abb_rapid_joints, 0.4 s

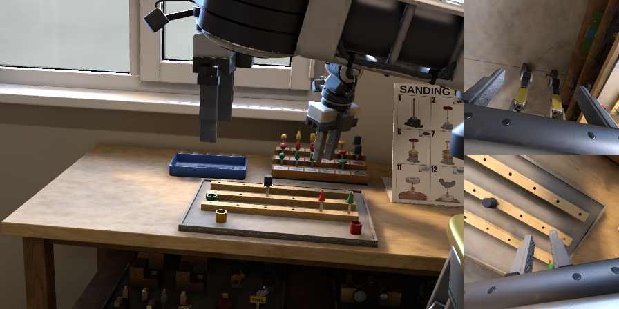R joints 45 110 -78 130 -113 54 -102, 249 -458 131, 14 -15 -98, -72 -69 0, 25. L joints 101 27 -86 104 -78 96 -102, 398 64 314, 0 0 -100, 0 -100 0, 110. Torso joints 461. Base. Camera 260 846 502, 14 -95 -28, -99 -16 4
T_ROB_R: MoveAbsJ [45.0,109.9,-78.4,129.8,-113.3,54.0,-101.9], vmax, fine, tool0;
T_ROB_R: g_MoveTo 24.7;
T_ROB_L: MoveAbsJ [100.7,26.9,-85.8,103.8,-78.5,96.4,-102.2], vmax, fine, tool0;
T_ROB_L: g_MoveTo 110.0;
Set_torso [460.5];
Set_base [0.0,0.0,0.0];

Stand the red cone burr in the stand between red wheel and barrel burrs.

T_ROB_R: MoveAbsJ [42.7,103.1,-78.8,137.5,-124.2,58.6,-91.4], vmax, fine, tool0;
Set_base [0.1,0.0,0.0];
